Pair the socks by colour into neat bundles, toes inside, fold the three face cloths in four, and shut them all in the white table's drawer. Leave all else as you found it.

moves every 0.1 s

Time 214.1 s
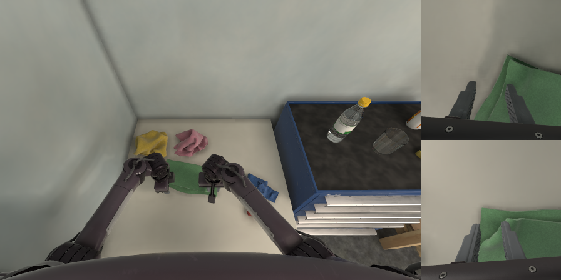C555 R504701328500600504400500500028e555624254 L454706333500600503492497600040e430623252 E500554

L501490498501486500497
L501495498500485500500
L501496499500484499500
L502497498500483499500
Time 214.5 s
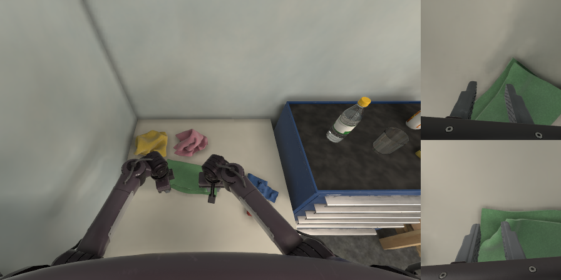C555 R504701328500600504400500500028e555624254 L454704332500600504468497595037e432624249 E500554

L503497498500483499496
L503497498500483500500
L503498497500483500500
L504498497500484499500
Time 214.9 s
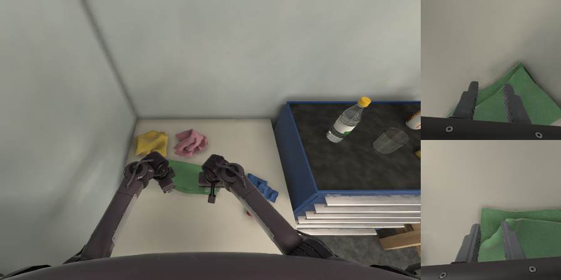C555 R504701328500600504400500500028e554624255 L455703332500600503445497583034e435625247 E500554

L504498497500483499500
L505498497500483500500
L505499497500484500496
L505499497500484499500
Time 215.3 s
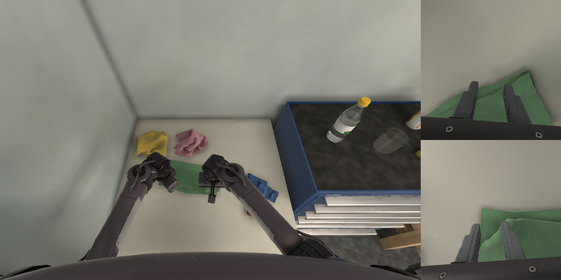C555 R504701328500600504400500500028e554624255 L457703331500600503425498567034e438626244 E500554

L505498497500483499495
L506498496500483499500
L506499496500483500500
L506500496500483500500
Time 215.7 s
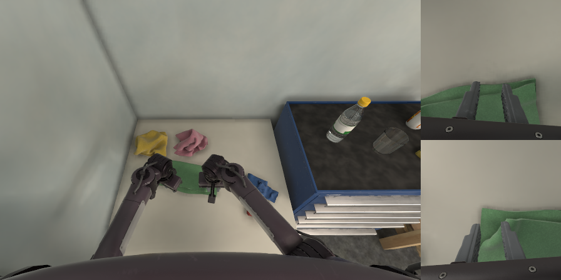C555 R504701328500600504400500500028e554624255 L459702330501600503411499545029e441626242 E500554

L506499496500485499500
L504499497500491499500
hold
hold
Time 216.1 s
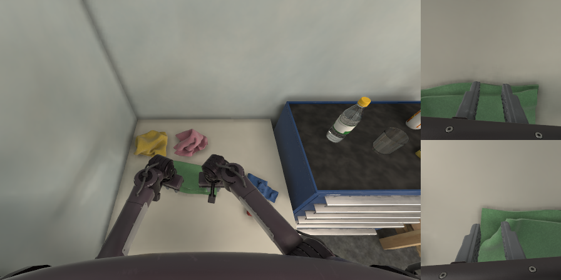C555 R504701328500600504400500500028e554624255 L461702329501600503406500534029e442626241 E500554

R499506497499505500497 L501505502499500501497
R498513495497510500500 L502510505498500501500
R498515494496511500500 L502511507497500501500
R498513494497510500500 L502510506497500501500
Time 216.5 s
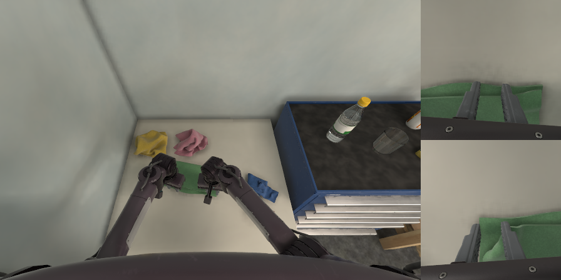C555 R503706326500600499401500513025e552624255 L461707331500600500406500534026e443626246 E500554

R499508496499506500500 L502506503498500501500
R500502498500502500500
hold
hold
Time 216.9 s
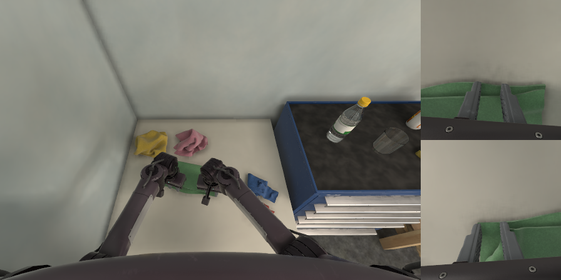C555 R502708325500600499401500517025e551624256 L462708332499600498406500534026e443625249 E500554

R501499499
hold
hold
hold
hold
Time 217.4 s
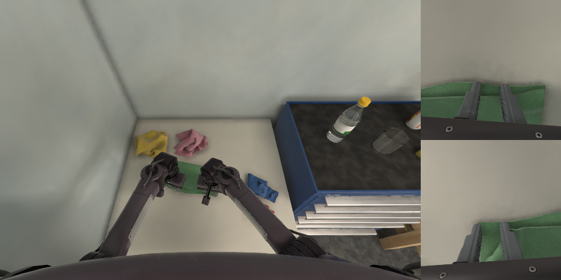C555 R503708325500600499401500517025e551624255 L462708332499600498406500534026e443625248 E500554

R501506499 L500505499
R501511499 L500511499
R500508499 L500508499
R500502499500500500497
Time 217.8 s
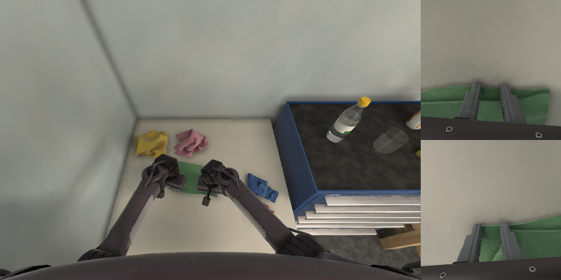C555 R503711326500600499401501517025e550623257 L461711332499600498406500534026e443625250 E500554

R500500499500500500496
R500500499500500500509 L501500499
hold
hold
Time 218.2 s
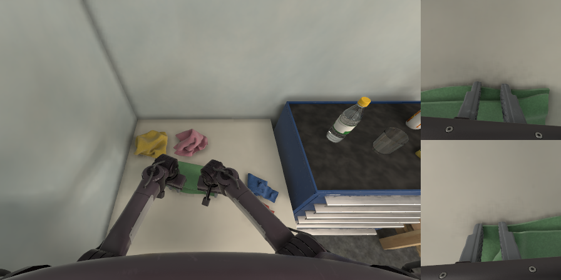C555 R503711326500600498401501517021e550623257 L461711332499600498406500534026e443625250 E500554

hold
hold
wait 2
R501500499 L500500499
R501502499 L500501499
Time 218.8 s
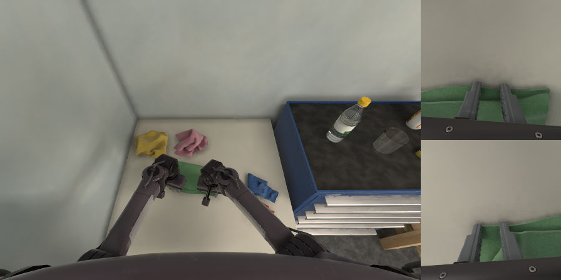C555 R503711326500600498401501517024e550623257 L462711332499600498406500534026e443625250 E500554

R501503499
R500503499 L500502499
hold
hold
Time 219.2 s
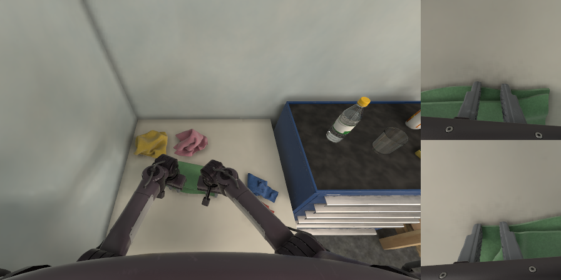C555 R502711326500600499401500517023e550623258 L461711333499600499406500534026e443625251 E500554

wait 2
R500502499500500500495 L500502499500500500494
R499502499 L499502500
R499502499500500500490 L498502500500500500490
R498502499500500500490 L497502500500500500490
R498503499499500500494 L496502500500500500490
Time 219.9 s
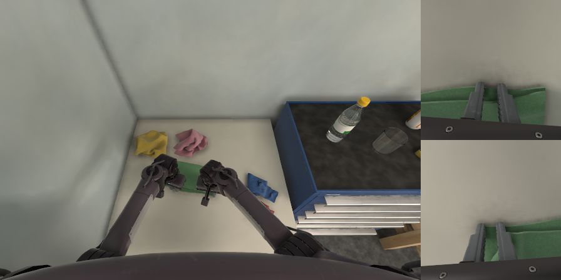C555 R501711326500600499401500517012e549623258 L461711333500600499406500534017e443625251 E500554

R498502499 L496502499500500500495
R499502498500500500497 L496502499500500501492
R499502499 L496502500
R499502499500500500497 L496502500499499500492
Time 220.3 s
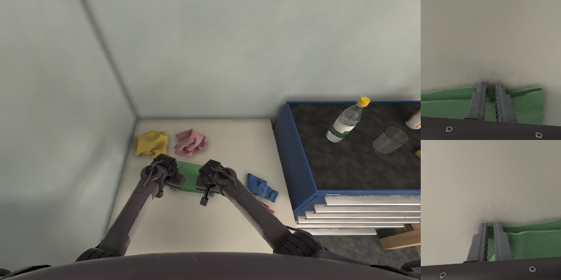C555 R501711326500600499401500517003e549623258 L460711333499600499406500534009e442625251 E500554

L496502499499499500494
R500502499499500500504
L498503498500500501503
R501502498500500500495 L498502498500500501495
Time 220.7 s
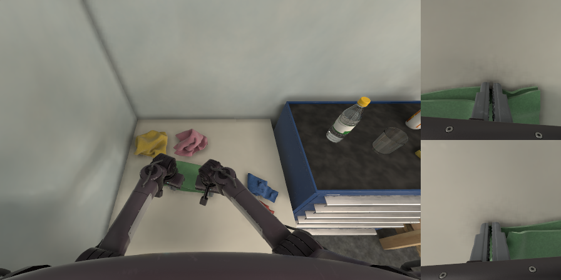C555 R500711327500600499401500517003e548623259 L460711333499600499406500534004e442625251 E500554

hold
L499503498
hold
hold
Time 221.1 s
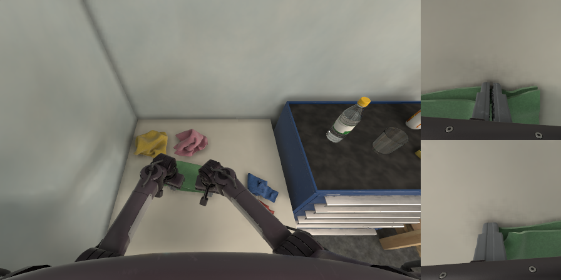C555 R500711326500600499401500517000e549623258 L460711333499600499406500534003e442625251 E500554

hold
hold
L498502498
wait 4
R503492498500493499510
R505484499500485499512
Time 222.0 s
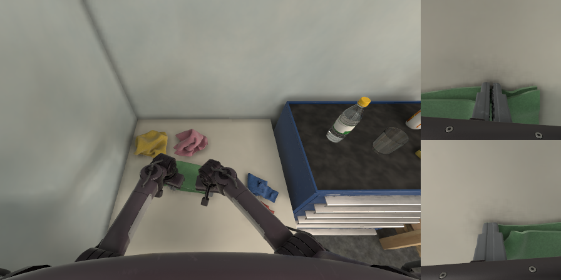C555 R501709326500600499400500509000e550623257 L460711333499600499406500534003e442625251 E500554

R504486500501483500500
R503492499501483501514
R502495499501483501500
R502496500501483501503
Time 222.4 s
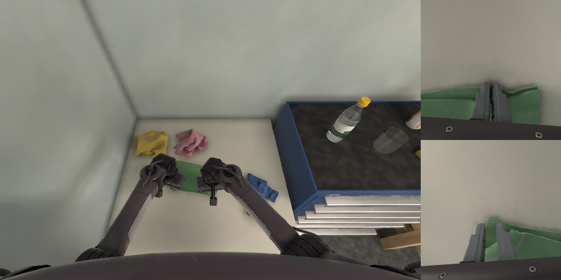C555 R502705326499600501401499483015e553624257 L459711333499600499406500534003e442625251 E500554

R502496501501483501500
R501497501501484501500
R501497500501484502500
R501497500501483502504
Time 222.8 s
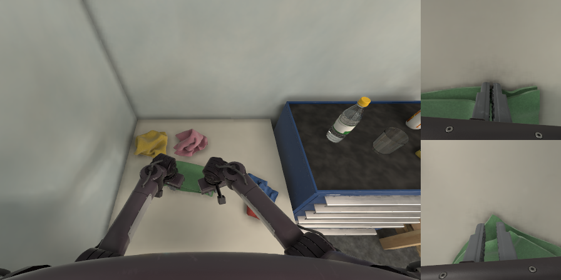C555 R503704326497600502409498458019e555623258 L459711333499600499406500534003e442625251 E500554

R501498500502483501500
R501498501502483501500
R501498501501483501500
R500498500501483501503
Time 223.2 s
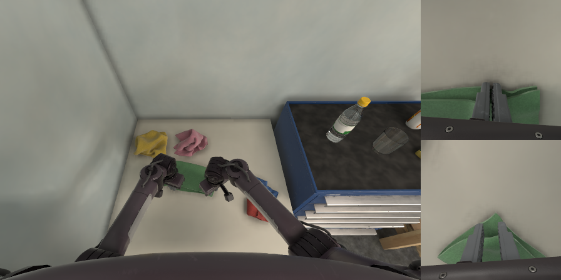C555 R503703327494600503423498436022e558623260 L459711333499600499406500534003e442625251 E500554

R500498500501483502500
R501498501501484502500
R501498501502484501500
R500499500502483501503
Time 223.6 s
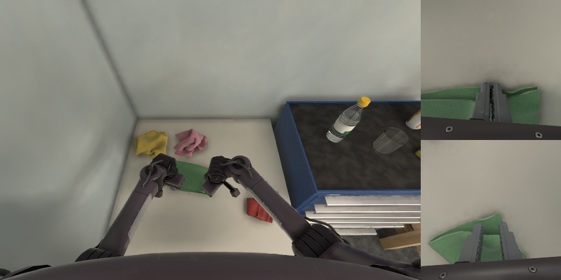C555 R503703328491600504442498419025e560622262 L459711333499600499406500534003e442625250 E500554

R500499501501483501500
R501499501501483501500
R500499501501483502500
R500499501501483502503
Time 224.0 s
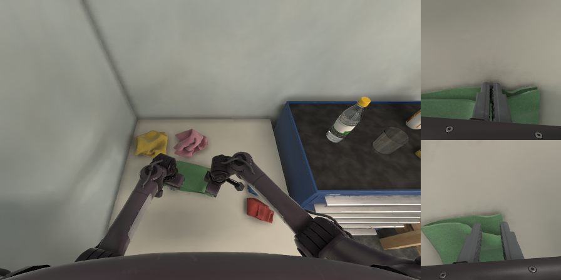C555 R503703328488599503466498406028e562621265 L459711333499600499406500534003e442625250 E500554

R500499502501484501500
R500499501501485501500
R500499501501490501500
hold
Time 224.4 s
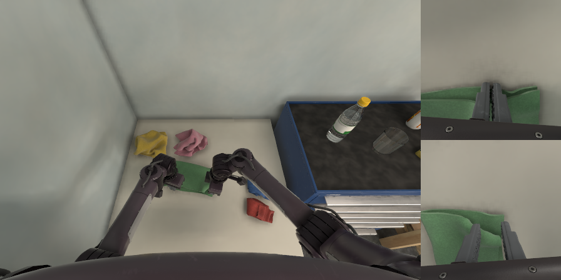C555 R503703329487599502483499401028e563619268 L459711333499600499406500534003e442625250 E500554

hold
R499499499
hold
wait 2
R499499499
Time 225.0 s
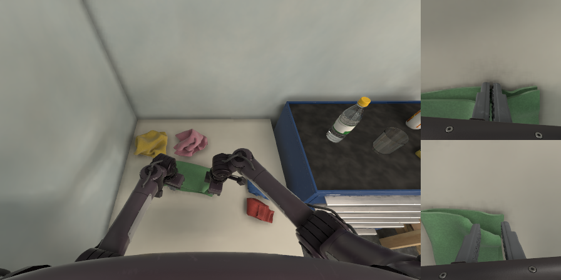C555 R503703329487599502483499401028e563619268 L459711333499600499406499534003e442625250 E500554

hold
hold
hold
R500503499500504497500
R501507499499508495500
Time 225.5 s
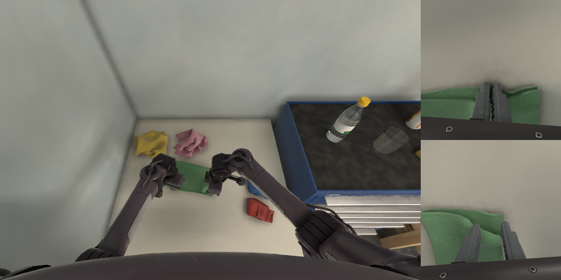C555 R503703329488599502481499402028e562619268 L459711333499600499406499534003e442625250 E500554

R501508500498509494500
R500507500498509494500
R500507499499509494500
R501507499499508494500
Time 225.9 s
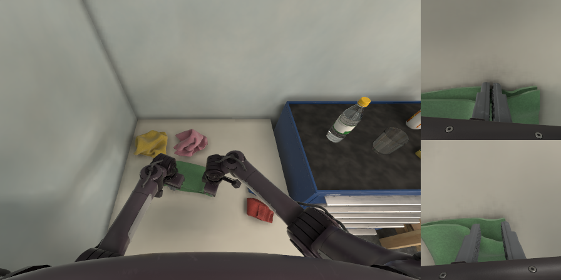C555 R503707329498600500467499406028e557619270 L459711333499600499406500534003e442625250 E500554

R500504499499505497500
R500501499500502499500
hold
hold
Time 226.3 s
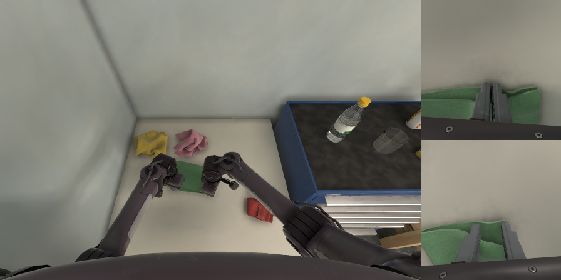C555 R503708329501600499463500407028e556618271 L459711333499600499406500534003e442625250 E500554

hold
hold
R500505500
R500510500
R500507499
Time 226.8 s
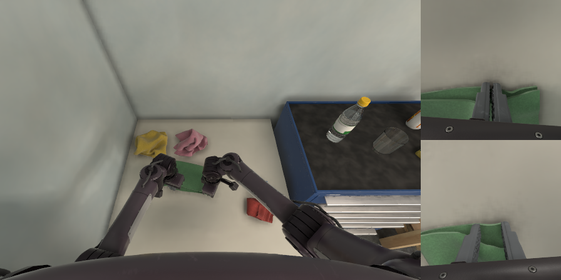C555 R503711329501600499463500407028e555618271 L459711333499600499406499534003e442625250 E500554

hold
R501501499500500500497
R501501499
hold
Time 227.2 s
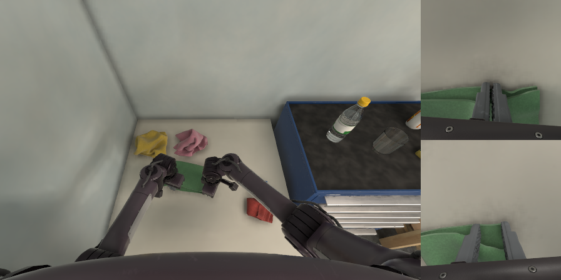C555 R503711329501600499463500407027e555618272 L459711333499600499406500534003e442625250 E500554

R501500499500500500496
hold
R501501498500500500503
hold
R500500499
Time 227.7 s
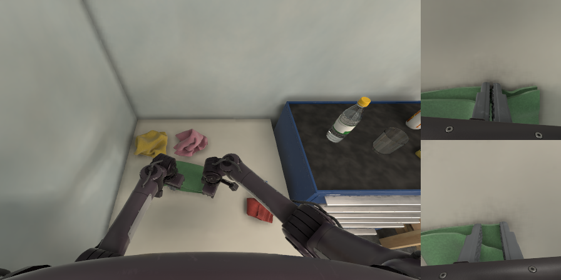C555 R503711329500600500463500407025e555618271 L459711333499600499406500534003e442625250 E500554

hold
hold
R500501499
hold
R501502499
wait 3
R500503499
hold
R501502499500500500494
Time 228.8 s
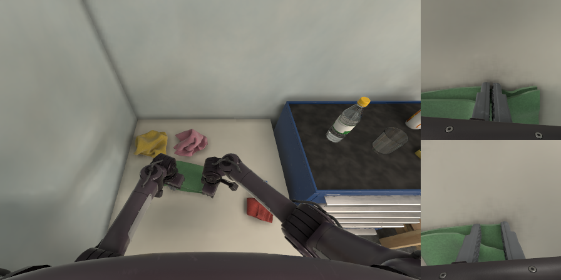C555 R503711330500600500463500407027e555618272 L459711334499600499406499534003e442625251 E500554

R501502500
R502502501500500500490
R502502502
R502502501500500500495
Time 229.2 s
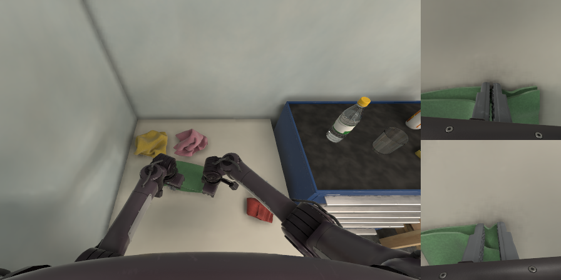C555 R503711330500600500463500407013e555617272 L459711333499600499406500534003e442625251 E500554

R502502502
R502502502499501500496
R502502502
R502502501500500499497
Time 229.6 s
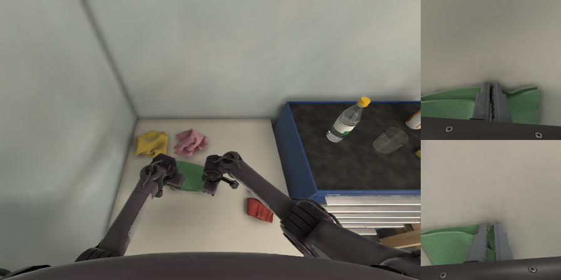C555 R504711332500600499462499407003e554617273 L460711333499600499406500534003e442625251 E500554

hold
R502503500500500500504
hold
R502502499500500499495
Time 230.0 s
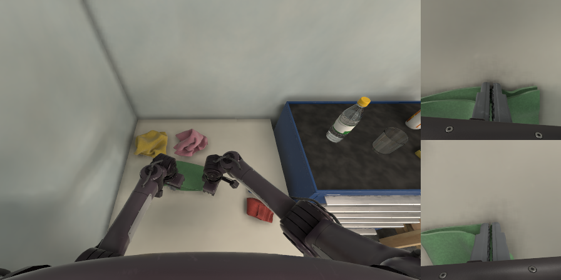C555 R504711332500600499463499407003e554617274 L460711334499600499406500534003e442625251 E500554

L499502498499500500500
hold
R502502499500500500500
R502503499
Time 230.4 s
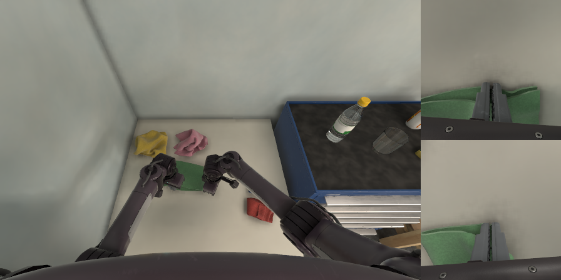C555 R504711332500600499463499407002e554617273 L460711333500600499406500534003e443625251 E500554

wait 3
R502502499
hold
hold
Re498501498
Re496505491
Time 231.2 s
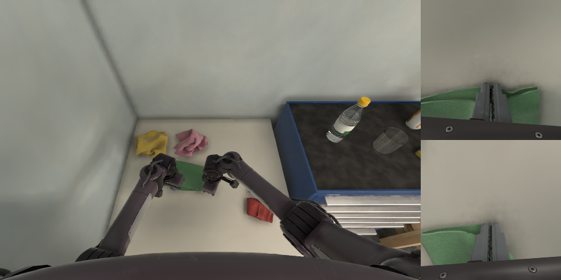C555 R504711332500600499463499407002e554617273 L460711333500600499406500534003e443625251 E500554

Re493507486
Re492506485
Re492505486
Re491505487
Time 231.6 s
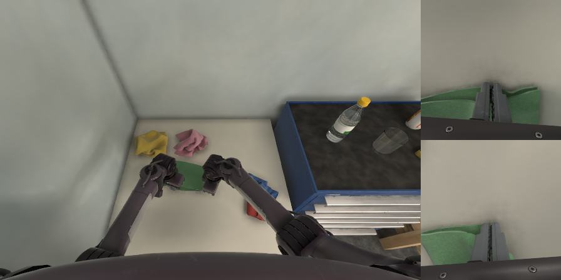C555 R504711332500600499463499407002e551620266 L460711333500600499406500534003e443625251 E500554

R502495499502498499500 L499495497501497500500
R502482500505493499500 L499482496504493500500
R501471501507490499500 L499471498507490500500
R501468500507489499500e512504488 L499467498508488499500
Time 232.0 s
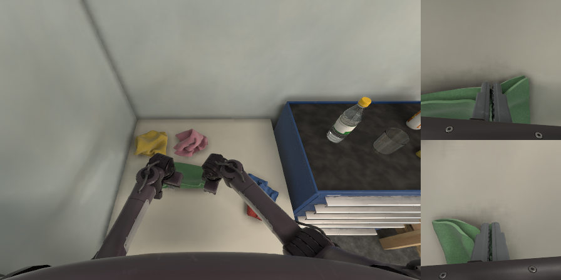C555 R504702332501600507474507404002e555623259 L459702332500600506403499523003e442626243 E500554

R500468501507491499500 L498468499507490499500
R499469503506494499500 L498469502506492500500
R498470507505495499500 L497470505505494500500
R498471509504496499500 L497471506505495499500
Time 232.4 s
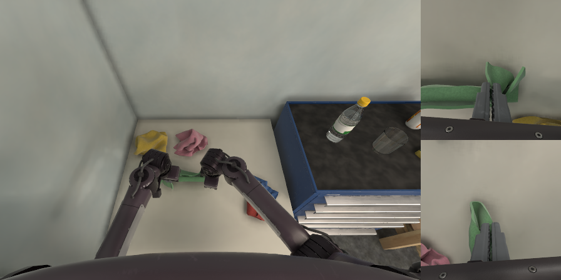C555 R503689335500599516483516403002e559624257 L458689334500599515401498512003e441626237 E500554

R497470510505497499500 L497470507505495499500
R496470511505497499500 L497470507505495499500
R497470511505497499500 L497470508505495499500
R497469512505496499500 L497470509505494500500
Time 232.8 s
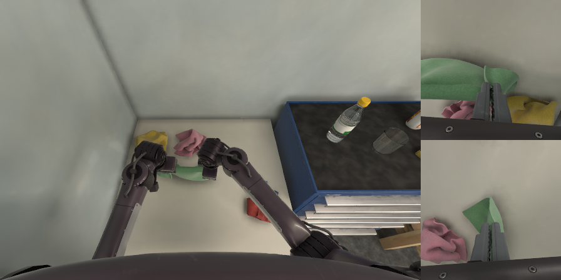C555 R501676339501597523488523403002e559623258 L457676338501597523400500504003e442627235 E500554

R498469512505496499500 L497469509505495500500
R499470511505497499500 L499470508505497500500
R500470510505498499500 L500470508505498500500
R501469510505498499500 L500469508505498500500
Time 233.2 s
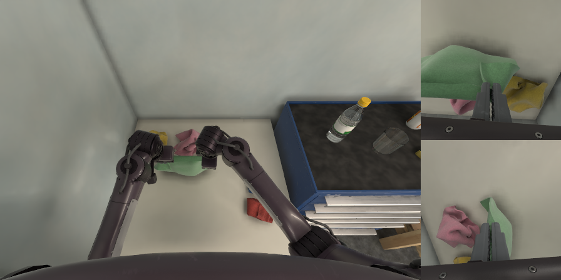C555 R501662345501595530493530405002e558622261 L456662342500595530400500500003e441626237 E500554

R501469510505497499500 L500469508505499500500
R500470510505497499500 L501470509505500500500
R500477508504498499500 L501477507504500500500
R500489503 L501489503
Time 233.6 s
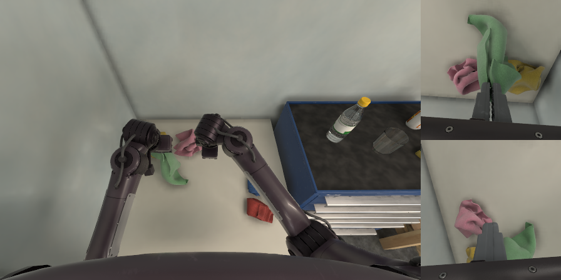C555 R501651349501593536497536407000e557621264 L456651345500593536400500499003e441626240 E500554

R500498499501500500500
hold
hold
hold
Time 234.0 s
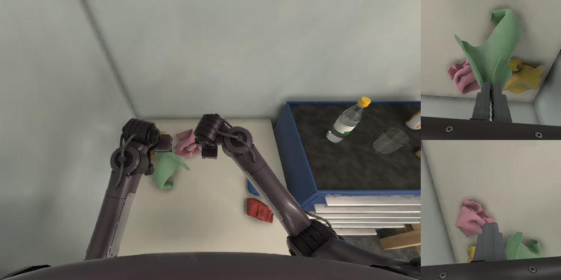C555 R501651349501593537497537407000e557621264 L456651345500593536400500500003e441626240 E500554

hold
L500499499
hold
hold
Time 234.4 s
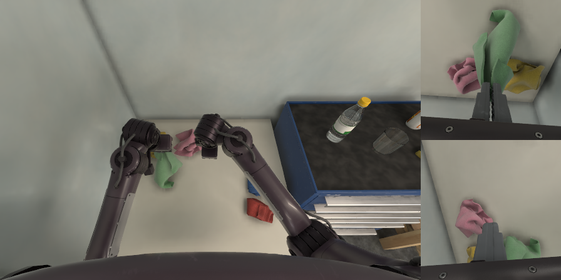C555 R501651349501593537497537407000e557621264 L456651345500593536400500500003e441626240 E500554

L501499499
hold
hold
hold
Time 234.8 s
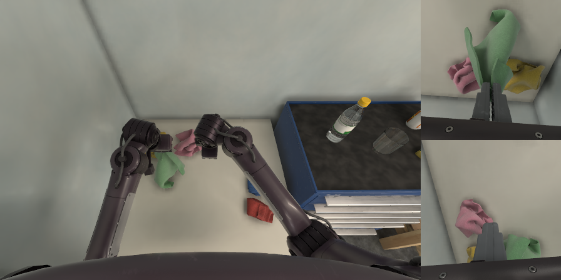C555 R501652349501593537497537407000e557621264 L456651345500593536400500500003e441626240 E500554

hold
hold
hold
hold
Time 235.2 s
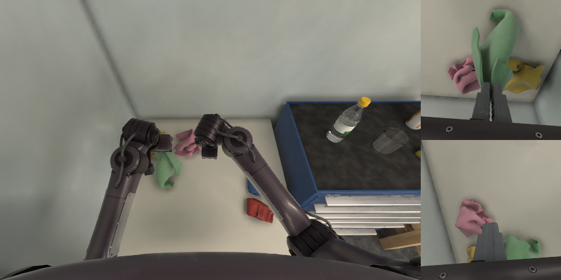C555 R501652349501593537497537407000e557621264 L456651345500593536400500500003e441626240 E500554

hold
hold
hold
hold
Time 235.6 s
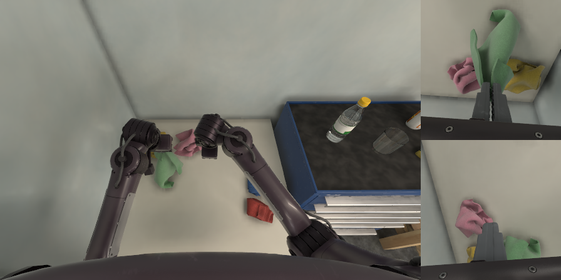C555 R501652349501593537497537407000e557621264 L456651345500593536400500500003e441626240 E500554

hold
hold
hold
hold
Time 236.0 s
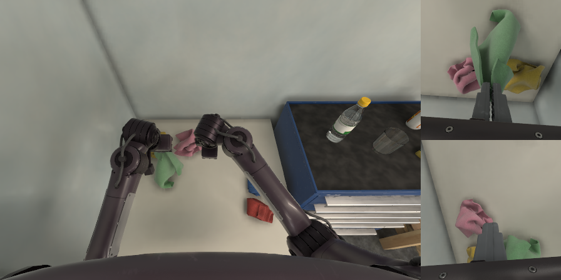C555 R501652349501593537497537407000e557621264 L456651345500593536400500500003e441626240 E500554

hold
hold
hold
hold
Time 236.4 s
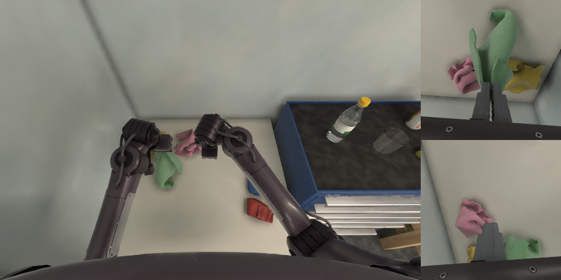C555 R501652349501593537497537407000e557621264 L456651345500593536400500500003e441626240 E500554

hold
hold
hold
hold
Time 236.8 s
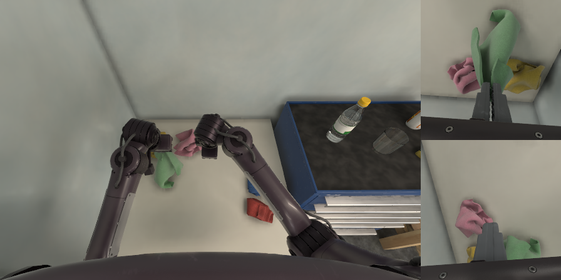C555 R501652349501593537497537407000e557621264 L456651345500593536400500500003e441626240 E500554

hold
hold
hold
hold
